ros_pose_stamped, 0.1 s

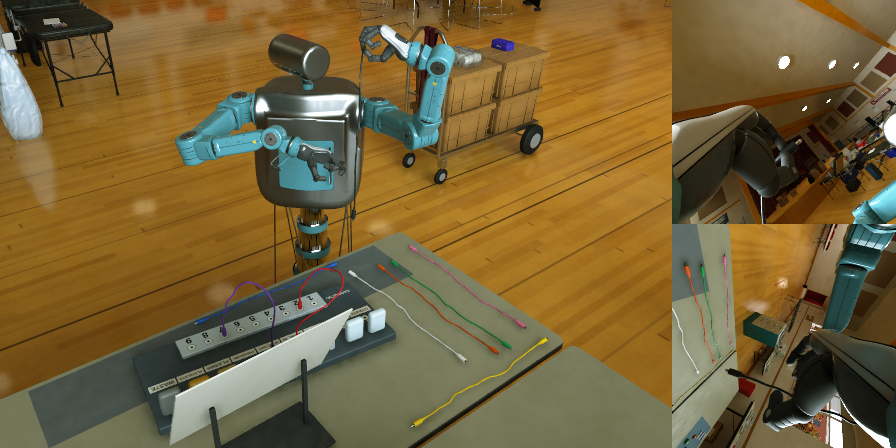R 432 132 430, 69 58 -43, -64 76 0, 29, tips 16 16 107, 16 78 108, 6 43 74. L 371 198 798, -16 -88 -44, 8 43 -90, 1, tips 18 -35 107, 18 -57 108, 6 -45 62. Base. Camera 1981 290 1244, -84 -8 -53, -10 100 0
right_pose: {position: {x: 0.4322, y: 0.1315, z: 0.4298}, orientation: {x: -0.289, y: 0.796, z: 0.184, w: 0.500}}
right_gripper: {position: 0.0292}
right_thumb: {thumb_x: 0.0158, thumb_y: 0.0163, thumb_z: 0.1071}
right_index: {index_x: 0.0163, index_y: 0.0777, index_z: 0.1079}
right_middle: {middle_x: 0.0063, middle_y: 0.0433, middle_z: 0.0744}
left_pose: {position: {x: 0.3711, y: 0.1976, z: 0.7978}, orientation: {x: -0.075, y: -0.845, z: 0.527, w: 0.047}}
left_gripper: {position: 0.0010}
left_thumb: {thumb_x: 0.0184, thumb_y: -0.0349, thumb_z: 0.1065}
left_index: {index_x: 0.0184, index_y: -0.0569, index_z: 0.1078}
left_middle: {middle_x: 0.0064, middle_y: -0.0449, middle_z: 0.0625}
base: {forward: 0.0000, left: 0.0000, turn_left: 0.000}

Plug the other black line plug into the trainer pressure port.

right_gripper: {position: 0.0289}
right_thumb: {thumb_x: 0.0157, thumb_y: 0.0165, thumb_z: 0.1073}
right_index: {index_x: 0.0164, index_y: 0.0774, index_z: 0.1074}
right_middle: {middle_x: 0.0063, middle_y: 0.0434, middle_z: 0.0738}
left_pose: {position: {x: 0.3710, y: 0.1976, z: 0.7978}, orientation: {x: -0.075, y: -0.845, z: 0.527, w: 0.047}}
left_gripper: {position: 0.0000}
left_thumb: {thumb_x: 0.0184, thumb_y: -0.0412, thumb_z: 0.1036}
left_index: {index_x: 0.0199, index_y: -0.0495, index_z: 0.1032}
left_middle: {middle_x: 0.0063, middle_y: -0.0454, middle_z: 0.0632}
